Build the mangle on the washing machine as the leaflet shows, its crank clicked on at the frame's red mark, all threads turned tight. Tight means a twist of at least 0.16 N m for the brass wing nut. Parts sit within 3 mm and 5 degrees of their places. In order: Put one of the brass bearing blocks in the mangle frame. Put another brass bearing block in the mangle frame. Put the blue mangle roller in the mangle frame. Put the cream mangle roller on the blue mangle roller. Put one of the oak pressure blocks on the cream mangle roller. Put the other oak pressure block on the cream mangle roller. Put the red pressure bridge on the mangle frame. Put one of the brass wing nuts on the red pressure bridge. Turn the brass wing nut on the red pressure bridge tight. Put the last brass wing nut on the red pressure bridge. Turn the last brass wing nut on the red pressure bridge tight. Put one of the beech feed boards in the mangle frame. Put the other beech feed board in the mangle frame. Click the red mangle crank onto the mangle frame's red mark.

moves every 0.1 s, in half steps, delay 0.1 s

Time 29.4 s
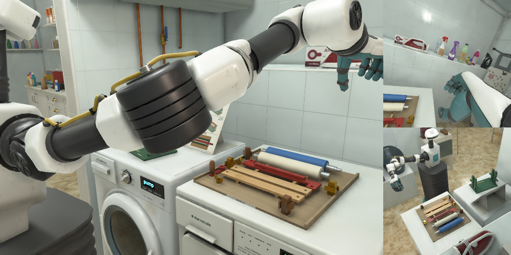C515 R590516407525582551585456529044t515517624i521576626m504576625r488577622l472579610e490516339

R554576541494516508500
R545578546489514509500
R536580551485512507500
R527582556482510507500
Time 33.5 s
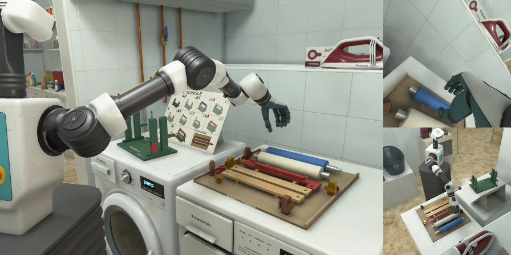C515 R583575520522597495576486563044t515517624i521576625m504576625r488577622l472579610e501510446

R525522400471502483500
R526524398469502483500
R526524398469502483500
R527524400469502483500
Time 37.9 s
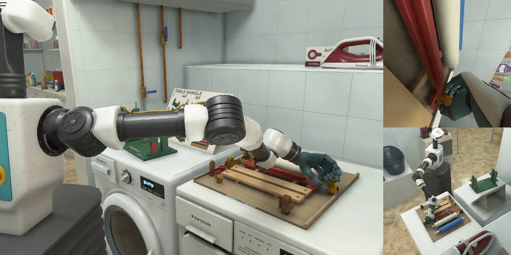C515 R607605454549564441577500564027t515525625i521567626m504566626r488567622l472572610e516538410

Rt501509498i500496499m500499499l500492500
Rt502517495i500493497m500497498
Rt502521494i500490497m500495498
Rt502519495
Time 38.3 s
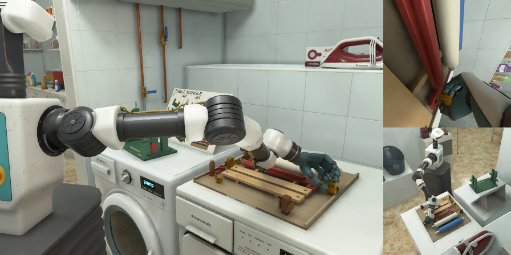C515 R607605454549564441577500564024t515527624i521566625m504566625r488562622l472564610e516538410

R497488497t501518495i499488497m500494499r500496499l500499500
R497478497
R497476497i499486496
R495482498m501495498
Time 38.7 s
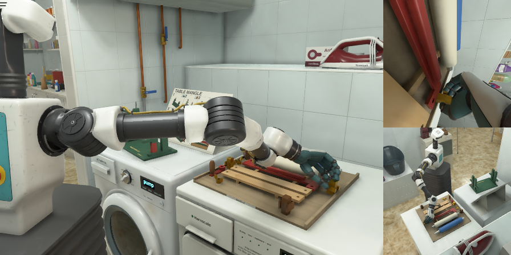C515 R607604454549564441577500564023t515528624i521567626m504565626r487560621l472563610e516539409

R494488496
hold
hold
R495490498
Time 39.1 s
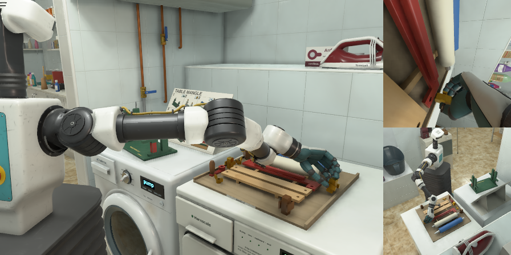C515 R607602454549564441577500564023t515528624i522567626m504564626r487559621l472562610e516540407

R495482498e500482506
R495470498e499464509
R495458498502500499500e498448513
R494452496e498442511
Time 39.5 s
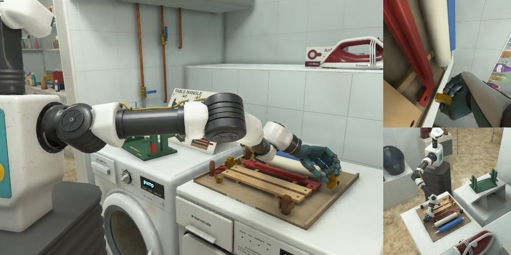C515 R607598454549564441577500564023t515528624i522567626m504564626r487559621l472562610e516536408

R496442495e497440510
R497442497e497442510
R495450498e498446511
R495454498e496448514
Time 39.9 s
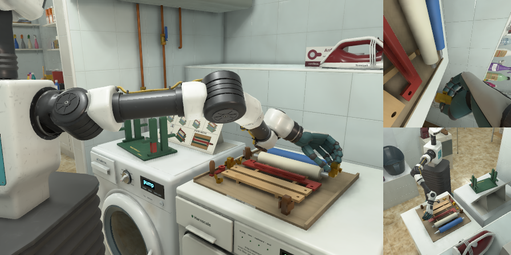C515 R607587454549565442577499564023t515528624i522567626m504564626r487559621l472562610e516524408

R495454498e496448514
R496452499e496448514
R495456498e496452514
R495456498e498454511
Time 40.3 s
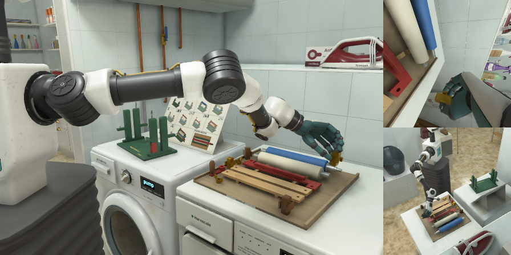C515 R607578454549565441577499564023t515528624i522567626m504564626r487559621l472562610e515513410

R495456498e498454513
R495456498e496454514
R495454498e496454514
R496450499e498452511
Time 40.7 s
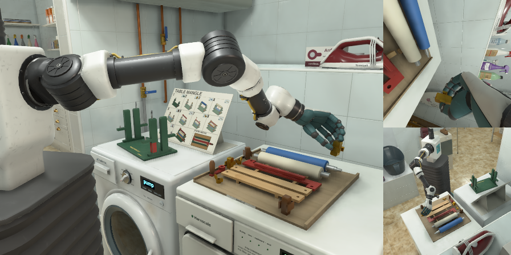C515 R607570454549565441577500564023t515528624i522567626m504564626r487559621l472562610e514503411

R496454499e498454513
R497454497e498456511
R497452497t500518495m500495497r501500500e498456511
R496454499e498456511
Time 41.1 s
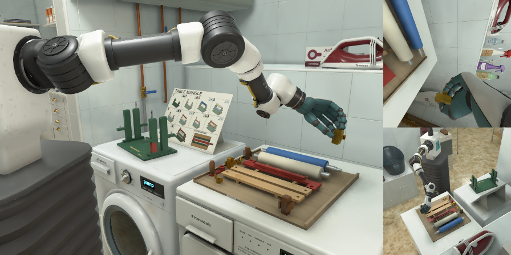C515 R607560454549565441577499564023t515528624i522567626m504564626r487559621l472562610e514493413

R496458499e498458513
R495464498e499460515
R495474498e499470515
R495484498
